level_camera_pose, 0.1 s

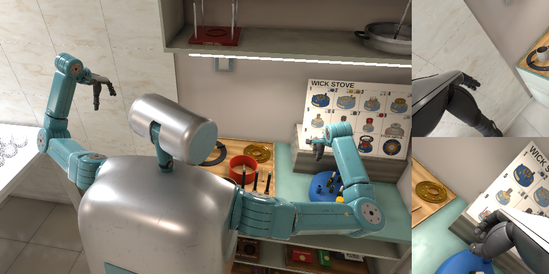R 431 762 830, 0 100 0, 23 0 97, 20, tips 15 30 124, 24 65 126, 6 64 125. L -425 583 988, 0 100 0, -32 0 -95, 96, tips 15 12 123, 21 -106 124, 4 -106 125. Base. Camera 940, -1 62 78, 100 2 0
R608690458500600500523500597020t500500500i500500500m500500500 L394646497500600500468500405096t500500500i500500500m500500500 B500500500

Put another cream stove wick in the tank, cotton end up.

R595689461500600500514500599020i501501500
